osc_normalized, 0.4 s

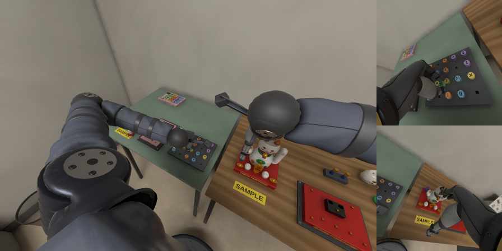R 433 85 270, 0 0 -100, 100 0 0, 96, tips 15 -12 123, 21 106 124, 4 106 125, -13 107 122, -28 104 102. L 415 325 60, 2 2 -100, -87 -49 -3, 5, tips 15 -32 124, 16 -59 126, 7 -44 65, -10 -41 58, -22 -41 52. Base. Camera 111 56 602, 53 49 -69, 67 -74 0

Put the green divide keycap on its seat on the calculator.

[0.000, 0.000, 0.000, 0.000, 0.000, 0.000, -1.00, 0.000, 0.000, 0.000, 0.000, 0.000, 0.000, 0.000, 0.000, 0.000, 0.000, 0.000, 0.000, 0.000, 0.000, 0.000, 0.054, 0.367, -0.007, 0.000, 0.002, -0.441, 1.00, 0.000, 0.000, 0.000, 0.000, 0.000, 0.000, 0.000, -0.007, -0.008, -0.006, -0.004, -0.004, -0.001, -0.006, -0.010, 0.000, 0.000, 0.000]
